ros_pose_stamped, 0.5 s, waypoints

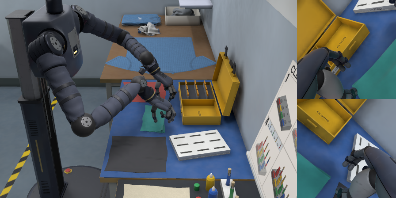R 526 -113 79, 0 0 -100, 99 14 0, 46, tips 15 16 124, 24 78 125, 6 77 125, -10 40 66, -22 39 60. L 526 112 75, 0 0 -100, -95 31 1, 45, tips 15 -17 124, 24 -77 125, 6 -77 125, -10 -40 66, -21 -39 60. Base. Camera 583 -1496 946, -8 87 -48, 100 8 -1
right_pose: {position: {x: 0.5261, y: -0.1135, z: 0.0793}, orientation: {x: 0.656, y: 0.755, z: 0.000, w: 0.001}}
right_gripper: {position: 0.0461}
right_thumb: {thumb_x: 0.0148, thumb_y: 0.0164, thumb_z: 0.1243}
right_index: {index_x: 0.0237, index_y: 0.0777, index_z: 0.1250}
right_middle: {middle_x: 0.0062, middle_y: 0.0771, middle_z: 0.1251}
right_ring: {ring_x: -0.0099, ring_y: 0.0404, ring_z: 0.0662}
right_little: {little_x: -0.0217, little_y: 0.0391, little_z: 0.0597}
left_pose: {position: {x: 0.5258, y: 0.1121, z: 0.0749}, orientation: {x: 0.587, y: -0.810, z: -0.003, w: 0.001}}
left_gripper: {position: 0.0455}
left_thumb: {thumb_x: 0.0150, thumb_y: -0.0167, thumb_z: 0.1243}
left_index: {index_x: 0.0239, index_y: -0.0771, index_z: 0.1252}
left_middle: {middle_x: 0.0063, middle_y: -0.0773, middle_z: 0.1251}
left_ring: {ring_x: -0.0099, ring_y: -0.0401, ring_z: 0.0660}
left_little: {little_x: -0.0214, little_y: -0.0391, little_z: 0.0595}
base: {forward: 0.0000, left: 0.0000, turn_left: 0.000}

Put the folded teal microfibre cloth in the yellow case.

right_pose: {position: {x: 0.4933, y: -0.2267, z: 0.1183}, orientation: {x: 0.654, y: 0.757, z: 0.000, w: 0.000}}
right_gripper: {position: 0.0464}
right_thumb: {thumb_x: 0.0149, thumb_y: 0.0159, thumb_z: 0.1243}
right_index: {index_x: 0.0237, index_y: 0.0777, index_z: 0.1249}
right_middle: {middle_x: 0.0061, middle_y: 0.0772, middle_z: 0.1250}
right_little: {little_x: -0.0216, little_y: 0.0391, little_z: 0.0598}
left_pose: {position: {x: 0.4950, y: 0.0738, z: 0.0961}, orientation: {x: 0.330, y: -0.944, z: 0.001, w: 0.003}}
left_thumb: {thumb_x: 0.0151, thumb_y: -0.0167, thumb_z: 0.1243}
left_index: {index_x: 0.0239, index_y: -0.0772, index_z: 0.1251}
left_middle: {middle_x: 0.0063, middle_y: -0.0774, middle_z: 0.1251}
left_ring: {ring_x: -0.0100, ring_y: -0.0404, ring_z: 0.0654}
left_little: {little_x: -0.0211, little_y: -0.0390, little_z: 0.0588}
